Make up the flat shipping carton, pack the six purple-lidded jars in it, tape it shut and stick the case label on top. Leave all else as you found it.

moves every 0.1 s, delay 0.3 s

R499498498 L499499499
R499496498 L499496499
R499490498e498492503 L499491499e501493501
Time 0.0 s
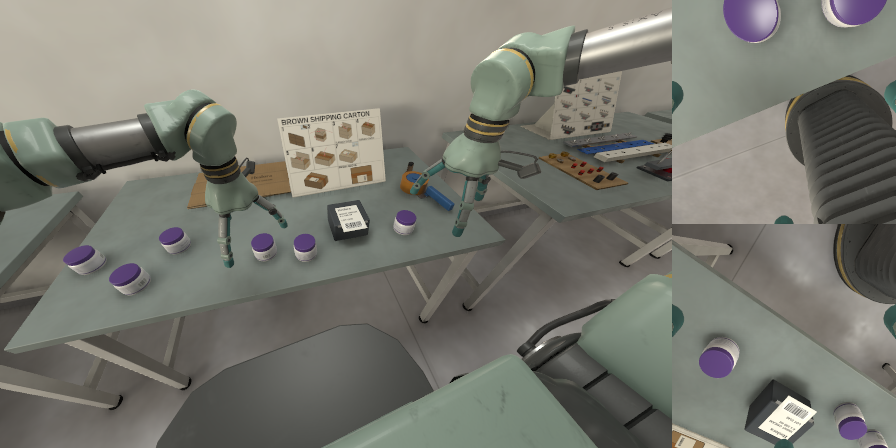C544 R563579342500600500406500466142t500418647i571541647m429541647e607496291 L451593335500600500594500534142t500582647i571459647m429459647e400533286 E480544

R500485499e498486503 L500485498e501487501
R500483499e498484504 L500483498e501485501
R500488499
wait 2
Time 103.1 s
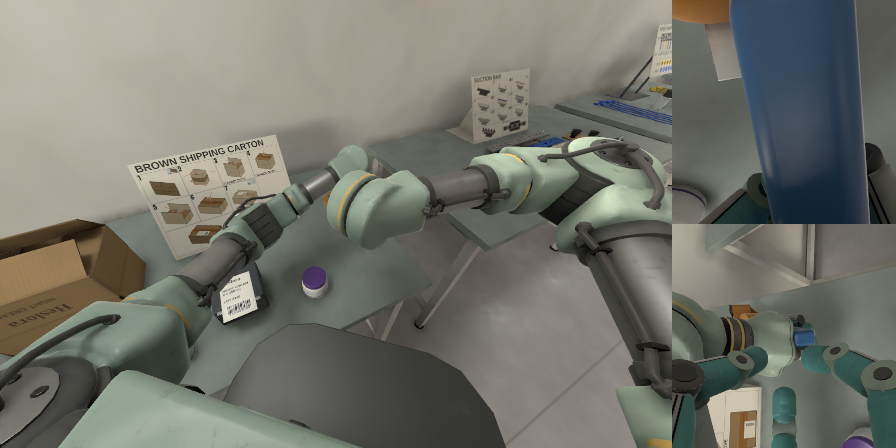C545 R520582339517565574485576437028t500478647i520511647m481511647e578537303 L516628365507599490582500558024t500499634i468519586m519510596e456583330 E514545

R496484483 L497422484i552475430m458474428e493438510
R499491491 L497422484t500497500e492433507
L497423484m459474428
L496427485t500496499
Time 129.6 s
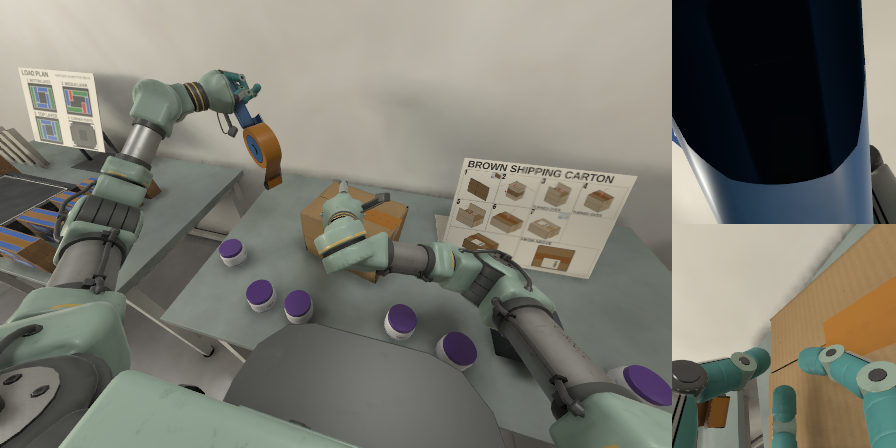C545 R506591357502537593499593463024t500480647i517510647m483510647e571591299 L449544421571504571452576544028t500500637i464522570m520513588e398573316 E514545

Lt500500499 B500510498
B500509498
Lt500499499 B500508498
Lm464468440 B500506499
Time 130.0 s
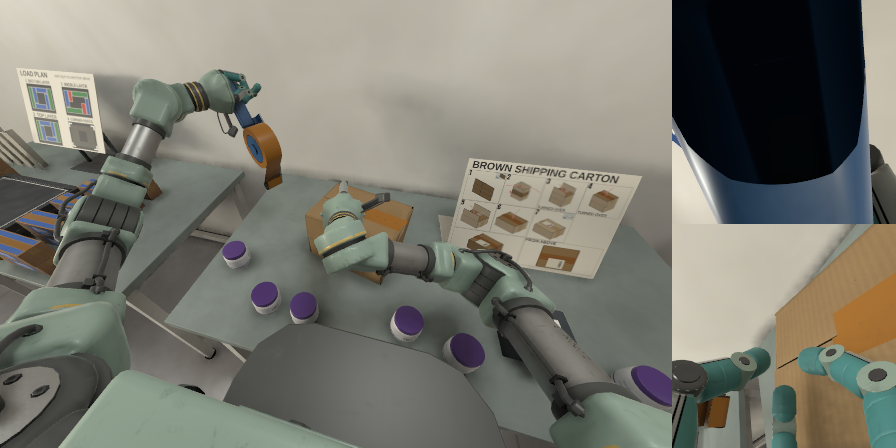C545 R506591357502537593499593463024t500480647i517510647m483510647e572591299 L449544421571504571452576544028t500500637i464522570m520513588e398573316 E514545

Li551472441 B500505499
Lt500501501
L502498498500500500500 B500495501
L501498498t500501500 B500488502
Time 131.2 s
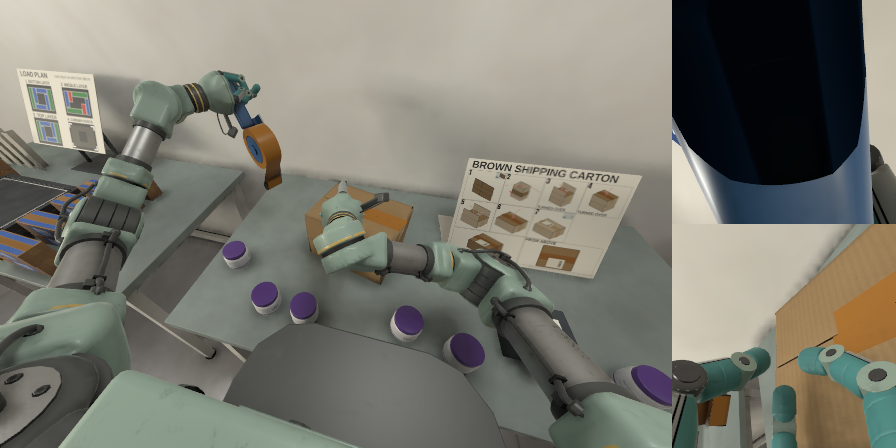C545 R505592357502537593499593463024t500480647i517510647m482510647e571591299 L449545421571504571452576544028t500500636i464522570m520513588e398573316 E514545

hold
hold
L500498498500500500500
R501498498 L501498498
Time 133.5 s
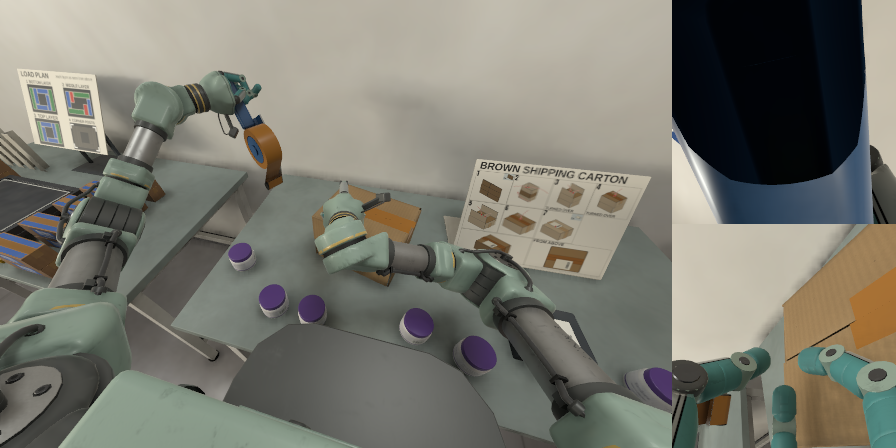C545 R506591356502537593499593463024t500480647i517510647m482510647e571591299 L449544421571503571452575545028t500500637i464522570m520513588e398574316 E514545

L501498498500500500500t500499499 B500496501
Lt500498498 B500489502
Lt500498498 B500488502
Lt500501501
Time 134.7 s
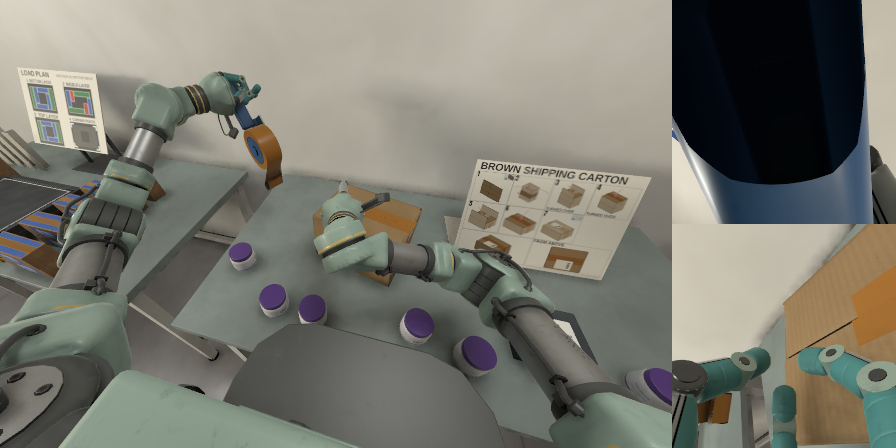C545 R506591356502537593499593463024t500480647i517510647m482510647e572591299 L449545421571502571452574546028t500500636i464522570m520513588e399574316 E514545

L500498498500500500500
R501498498 L501498498
Lt500500501
R502498498
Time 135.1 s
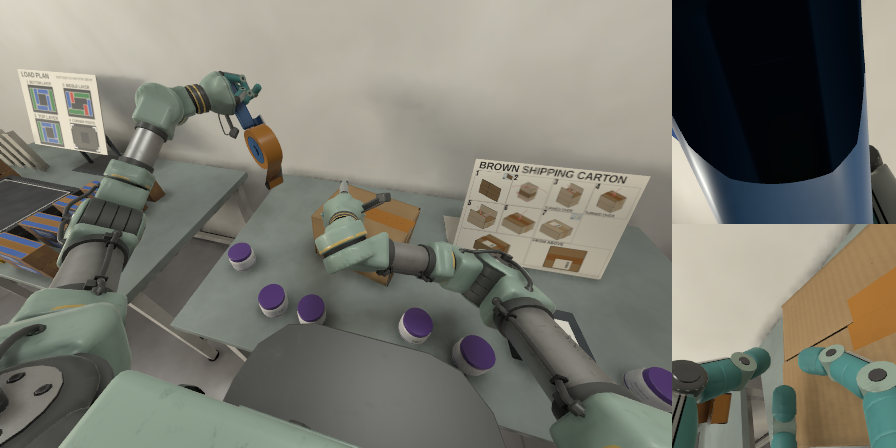C545 R506591357502537593499593463024t500480647i517510647m482510647e571591299 L449544421571502571452574546028t500500636i464522570m520513588e398574316 E514545

Lt500501500
Lt500500499
hold
Lt500499499
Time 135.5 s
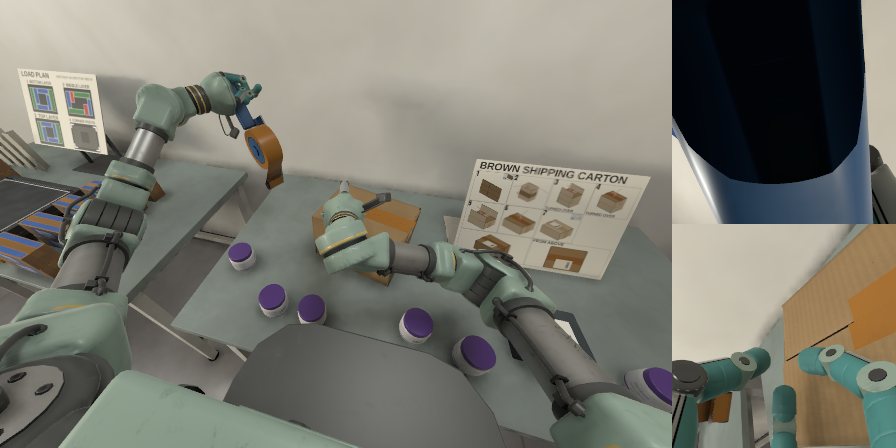C545 R506591356502537593499593463024t500480647i517510647m482510647e571591299 L450544421571501571452574547028t500500637i464522570m520513588e398575316 E514545

R501499497 L502496500t500499499
R504505489500499500500 L506489511497502501500t500499498
R506511482500497500500 L513480523495503502500t500501501
R506518482 L528471531492506504500i549474442
R505521488 L544467530489507506500
R503520494 L559468518487509509500t500498498
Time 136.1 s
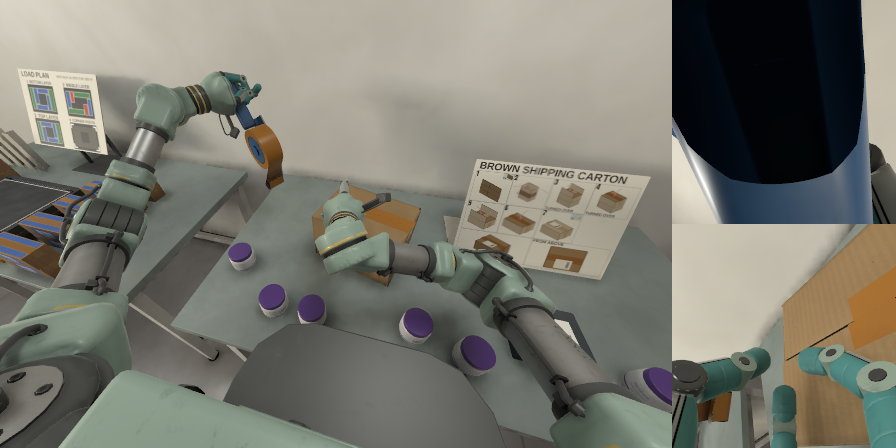C545 R506592355502537593499593463024t500480647i517510647m482510647e573592298 L450544422571502570452574547028t500499634i464522570m520513588e402572319 E514545

R501517496 L569473503486509511500t500500501i550474442m464471439
R500513497 L573479488485508512500t500500501
R500511497 L574485478485507514500t500501501i550473442m463471439
R500511498i500504500 L573490472486506515500
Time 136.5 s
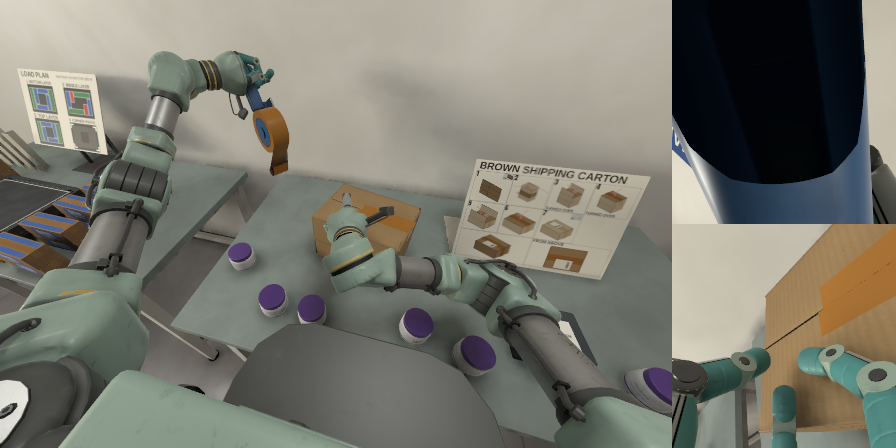C545 R507598352500537593500593463024t500480647i517510647m482510647e575595296 L460537431576511565451575545028t500500636i464522569m520513588e415559328 E514545

R500511499i501505501 L573493469487506516500
L573495467488504517500e535470504
Ri502509502m498507502 L573496466489503518500
Ri502511502m499511502 L572497465491500519500
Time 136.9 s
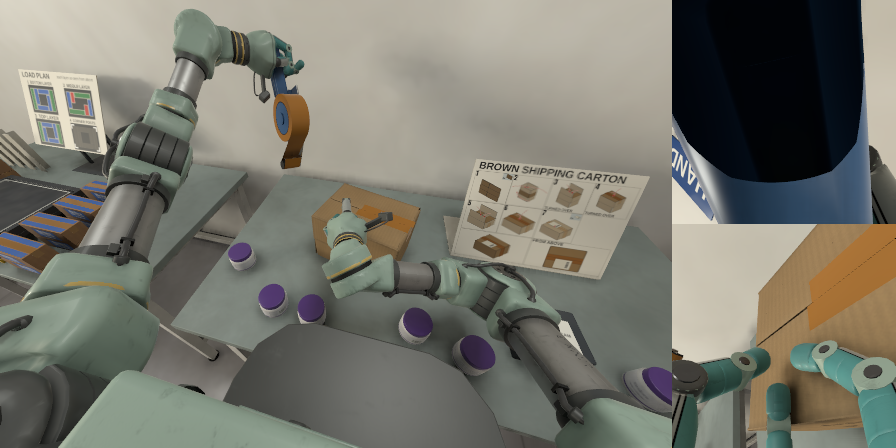C545 R507600352500536593500593464021t500480647i517503646m483504645e575596296 L482532427578529555445574539028t500500636i465521569m520513588e427547332 E514545

Ri502513503m499513503 L572497465493499519500m463472439
Ri502515503m499515503 L572497464496497519500
Ri502516503m498516503 L573496464499495518500m462472439
Ri502517503m498516503 L573497464502493517500i550473442
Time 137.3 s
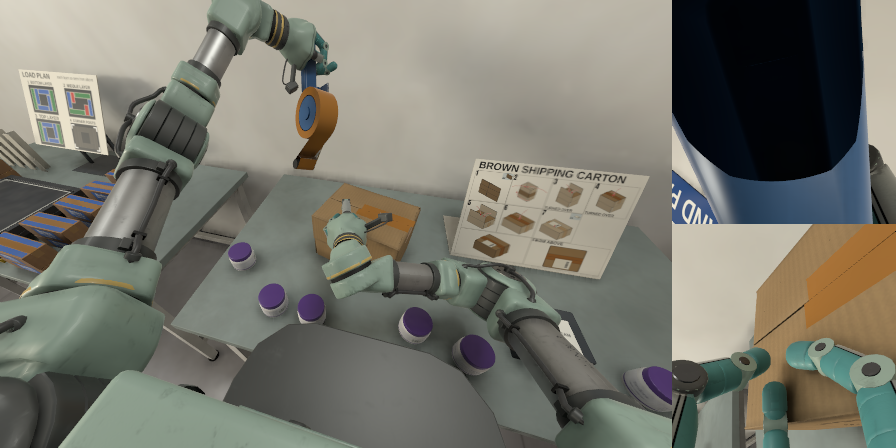C545 R507601352500537593500593463020t500480647i518500645m483502645e575596296 L504532418573548549434567534028t500500636i465521569m520513588e436540334 E514545

Ri502518503m497515503 L573497464505492515500t500499499
Ri502519503m497516503 L573498464507491513500
Ri502519503m497517503 L573498464510491511500t500499499
R500510499i502520503m497517503 L572499463512491508500t500499498i550472442
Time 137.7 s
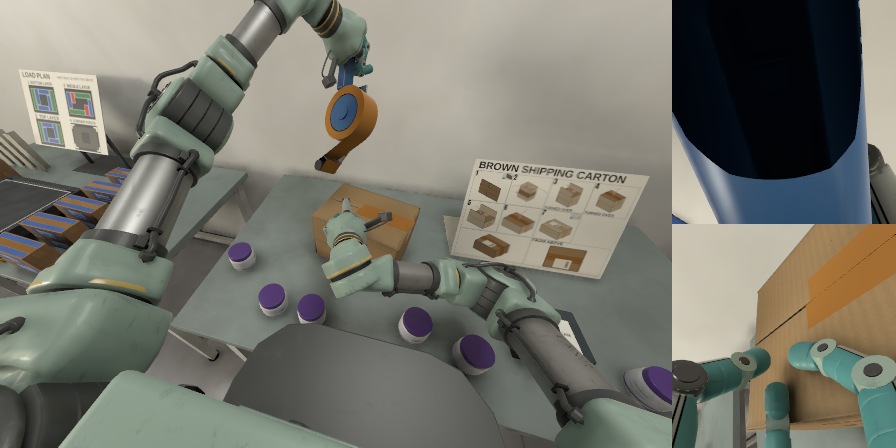C545 R507600352500536593500593464021t500480647i518502645m483504645e575596296 L525532407561561551421554530028t500500636i465521569m520512588e449533333 E514545

Ri502521503m497518502 L572499463514491505500t500501501e554488486
Ri502522502m498518502 L570501461516492502500e552492486
Ri502523502m498519502 L569503460517493500500m462473439e552495484
Ri502523502m499519502 L566507457517494498500i551472442
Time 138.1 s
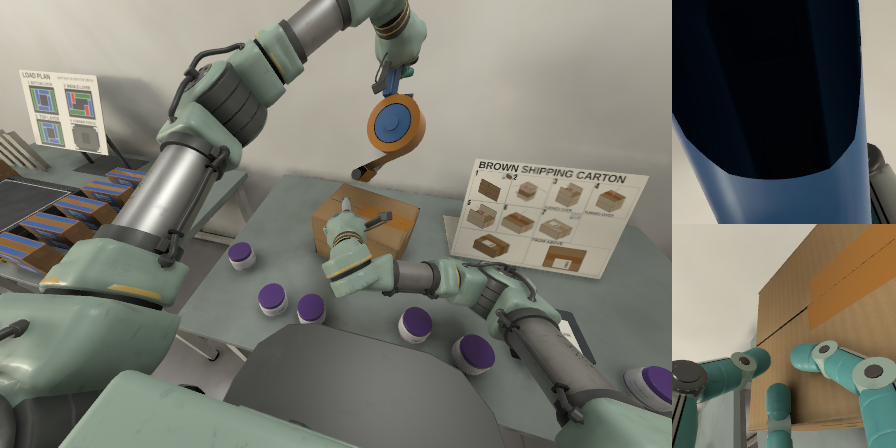C545 R507600353500536593500593464021t500480647i518504646m482506646e575596296 L547532397548561563413541527028t500499635i465521569m520512588e464528331 E514545

Ri502524502 L561512453517495496500m461473439
Ri502524502m500519501 L549520448516496495500
Ri503525502 L535530444515497494500
Rm501518501 L515539445514498493500
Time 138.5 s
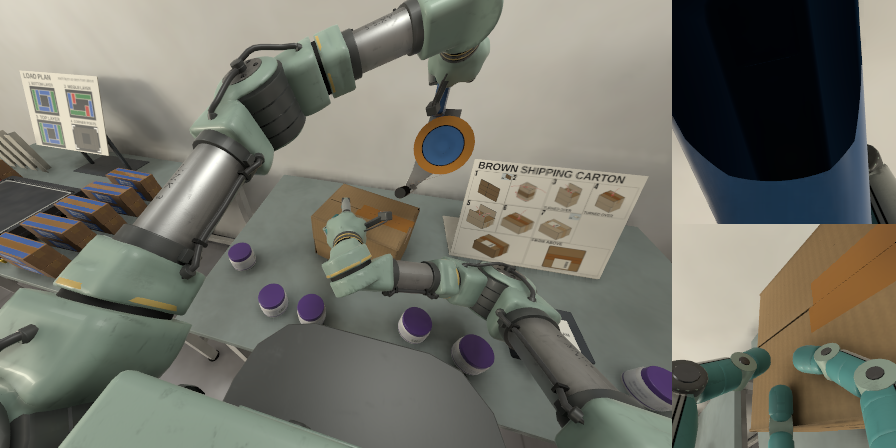C545 R507600353500536593500593464022t500480647i517506646m481508647e574596297 L568532386542549577410535527027t500500636i465521569m520512588e478526327 E514545

Ri503525501 L498546451512499493500
Rm502518500 L487548465508500494500i551471442
Ri504525501m503518500 L483544480e488529511
L486531491
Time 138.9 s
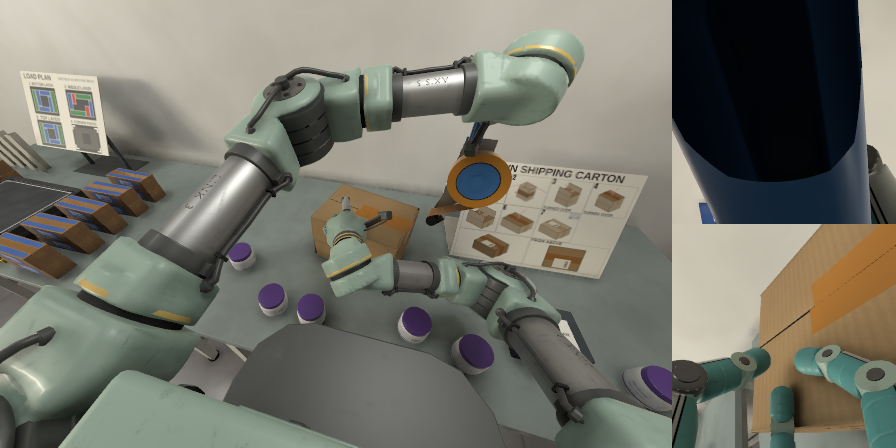C545 R507599353499536593500593464023t500480647i516508646m481510647e574596297 L581542368541529586411535530027t500500636i465521569m520512588e488534326 E514545

Ri504525501m503517500
L496506499t500500501
Ri503526502
Rm503517501
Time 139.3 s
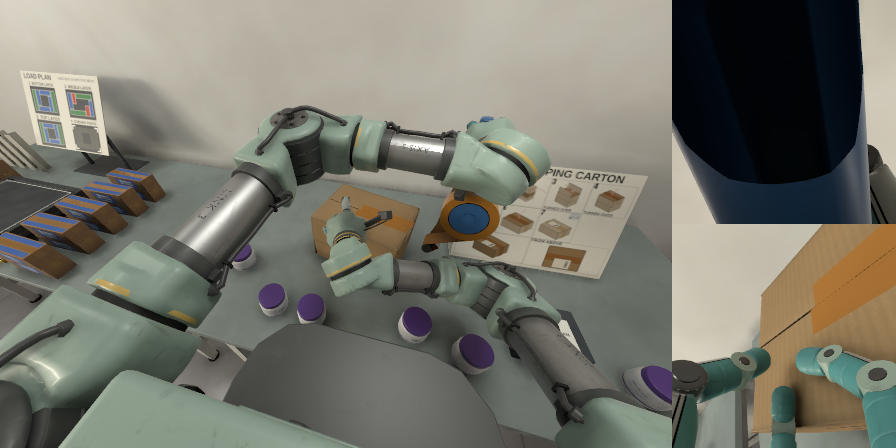C545 R507599353499536593500593464024t500480647i517509646m481510647e574596297 L578553362542522588413537533027t500500636i465521569m520512588e485541328 E514545

hold
L498499501499500501500
Rm504516500 L492501505500500503500m460474440
L486503509501500504500t500500499i551470442
Rm504515500 L482502511501500504500
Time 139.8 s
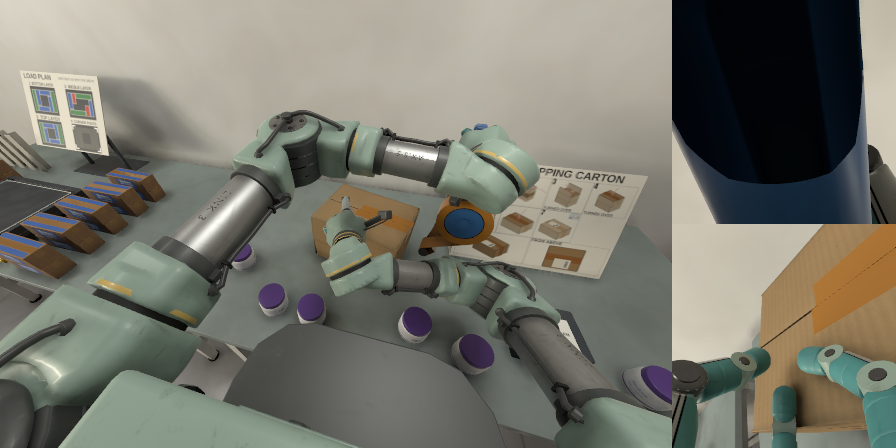C545 R507599353500536593500593464024t500480647i517510647m482511647e574596297 L577555361542522588413537532027t500500637i465521569m520512588e485542329 E514545

L483501510501500503500
Rm505515500 L488500507500501503500
L492500504500501503500
Ri502526500 L495498502500501504500
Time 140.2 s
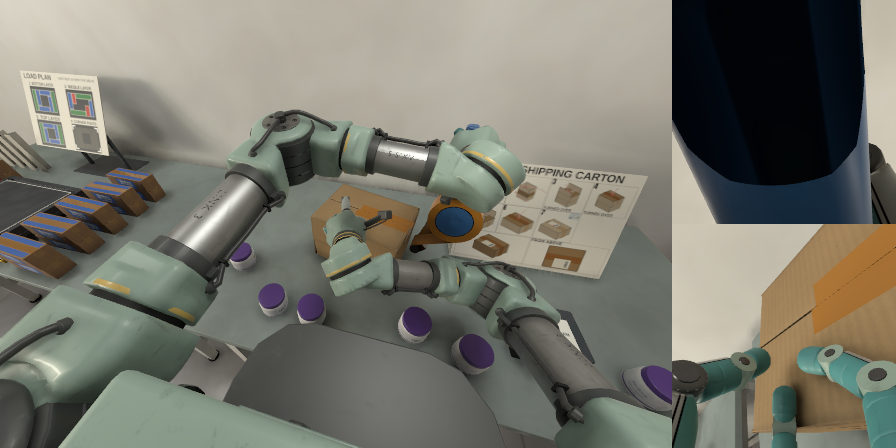C545 R507599353500536593500593464024t500480647i517510647m482511647e574596297 L573556364541521588412534533027t500500636i465521569m521512588e482542330 E514545

Rm505514499
L497497502501501504500
hold
hold
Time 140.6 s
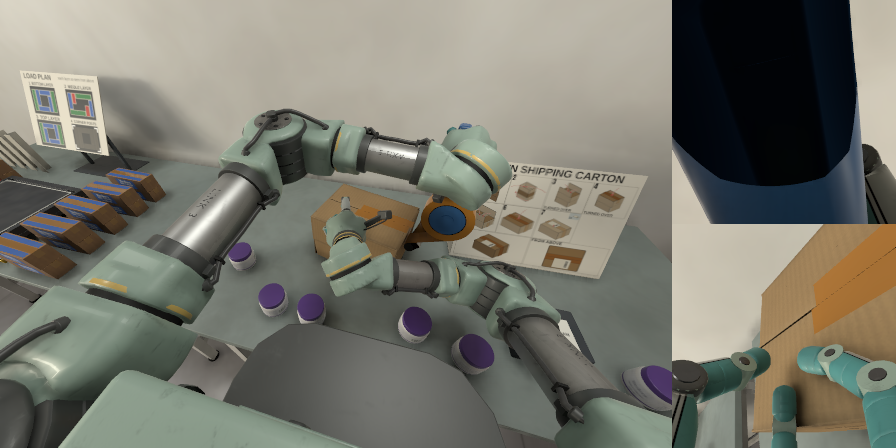C545 R506599353499536593500593464024t500480647i517509647m482511647e574595297 L571556365542521588412533534027t500500636i465521569m521512588e479542331 E514545

Li551470442
Rm506514500
hold
Ri502527501 L497497500i552469442
Rm506513499 L496489497504501504500t500501501m460474439
L493479493506501504500e496485499
L490470491507501503500e493481499
L486465491507500501500e489479500
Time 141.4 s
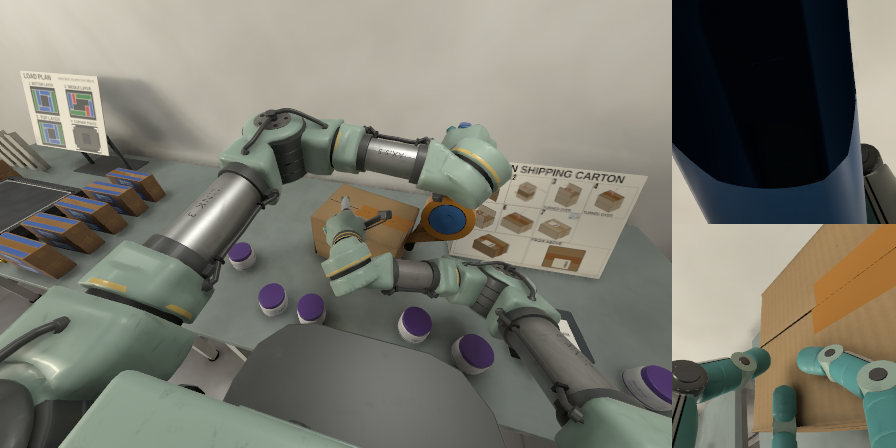C545 R506599353499536593500593464024t500480647i517509647m482511647e574595297 L571556365542521588412533534027t500500636i465521569m521512588e478542331 E514545

L484464491506500499500e489481500
Rm507513499 L483465492506500497500t500499499
L483469493504500495500
L482475496503500493500i552469443
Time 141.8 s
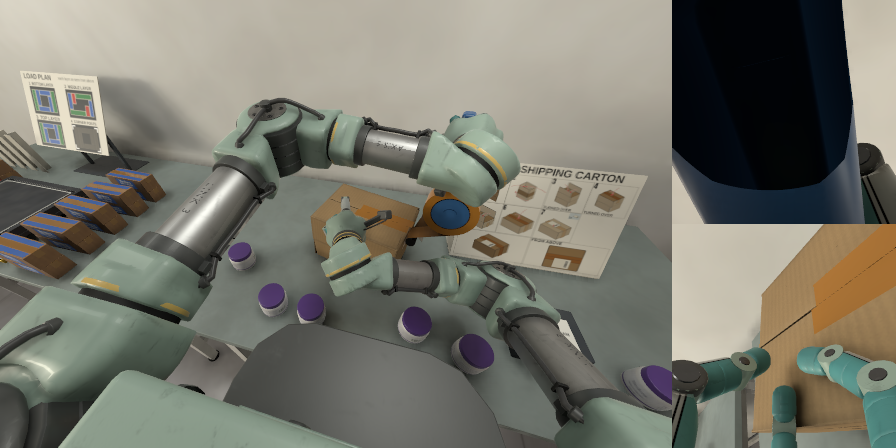C545 R506599353499536593500593464024t500480647i517509647m482511647e574595297 L569548362541516590412533535028t500501637i465521569m521512588e478539331 E514545

L481485499500500492500
Ri501527500 L478493504499500492500t500499499i552469443
Rm506512500 L476501508498500493500t500500501
L474505512498500495500t500501501
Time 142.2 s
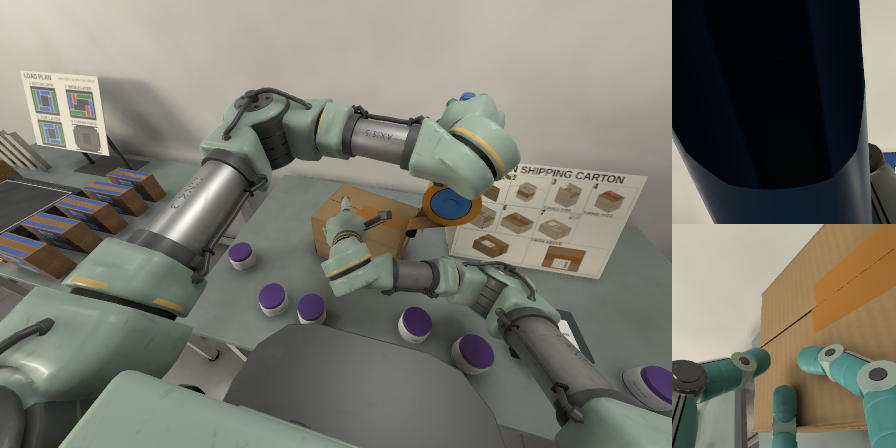C545 R507599353500536593500593464024t500480647i518510647m483510646e574596297 L564539360542509590415538536027t500500636i465521569m521512588e475536331 E514545

L473505514497500496500t500501500e470504506
L471505516497500496500
Ri500528500 L469505518497500496500
Rm507512499 L466505520497500495500
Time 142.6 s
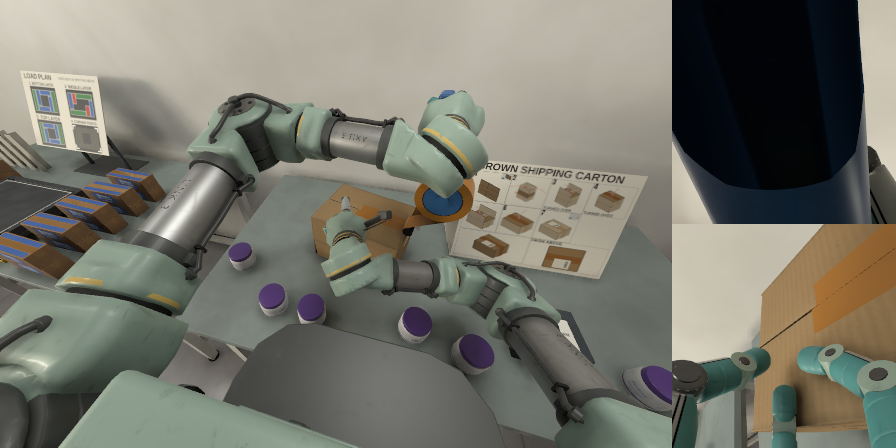C545 R507599353499536593500593464024t500480647i518510647m483510647e574596297 L557539362542507590418545535027t500500637i465521569m521512588e468538333 E514545

L461505523496500495500
L456506526496500494500e447508502
L451506529496500493500e444508499
L448507530496500493500t500500501
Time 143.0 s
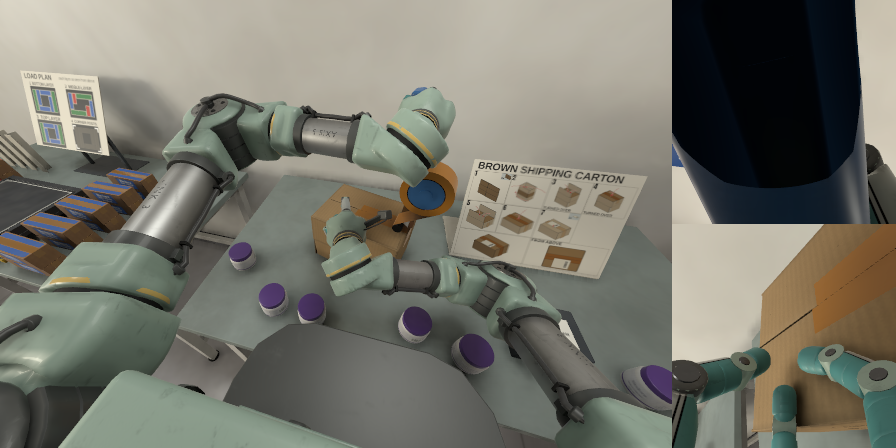C545 R507599353499536593501593464024t500480647i518510647m483510647e575595297 L547539368542508590420550533027t500500636i465521569m521512588e457539335 E514545

Rm507511499 L446508531496500493500
L444508532496500493500t500500499
Ri499528500 L442509534496500492500t500500499e437515487
L442509533496501492500m460473439e440515484
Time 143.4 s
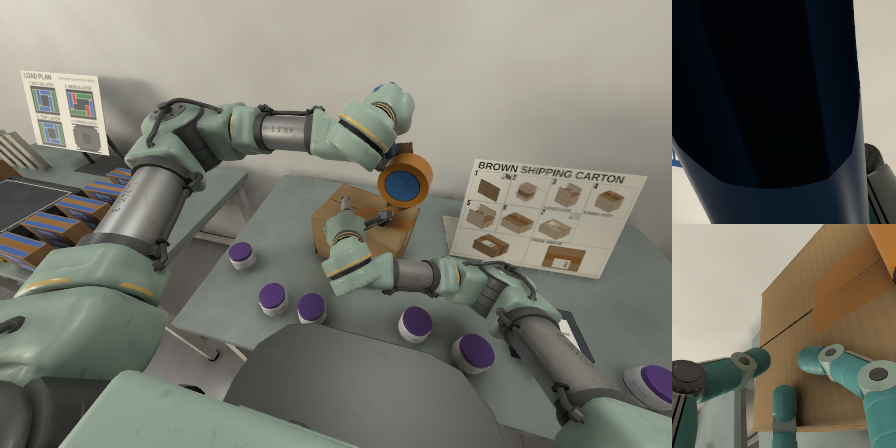C545 R507599353499536593501593464024t500480647i518510647m483510647e575595297 L533540376543509590424558530027t500500636i465521569m521512588e442541336 E514545

L456508526497501494500t500499499e454510486
hold
Lt500498498
L499504502501500501500t500501501
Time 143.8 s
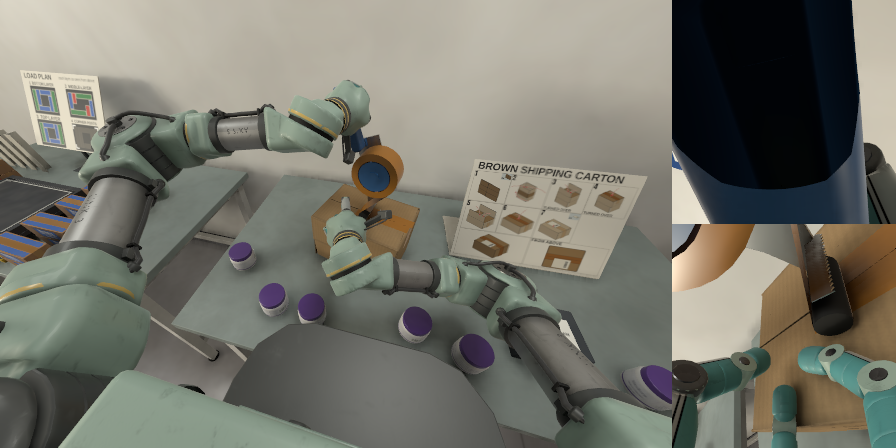C545 R507599353499536593501593464024t500480647i518510647m483510647e575595297 L516541386544510589430567527027t500500636i465521569m521512588e423545332 E514545

Ri498528499
Rm506511499
L497504503
Ri498527499 L481507512499500498500
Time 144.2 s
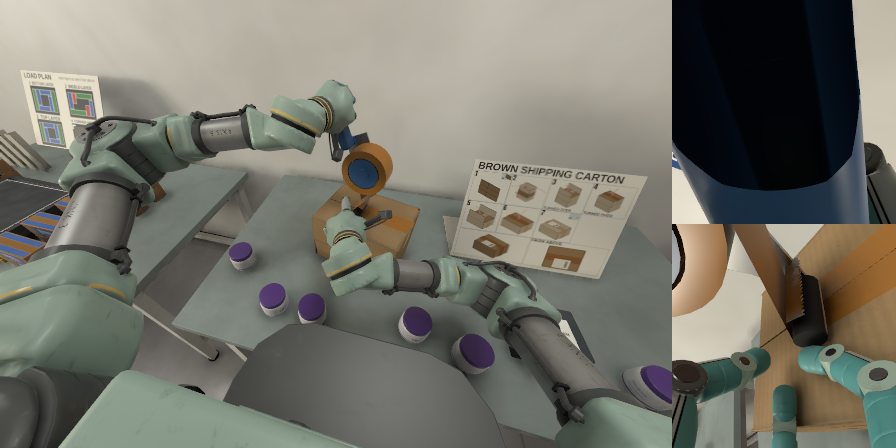C545 R507599353499536593501593464024t500480647i518510647m483510647e575595297 L511542388544510589432569526027t500499635i465521569m521512588e416546330 E514545

L462510523497500494500
Ri498528499 L445513533495500491500
Rm506510500 L437515537494500489500e453514475
L435517537494500489500
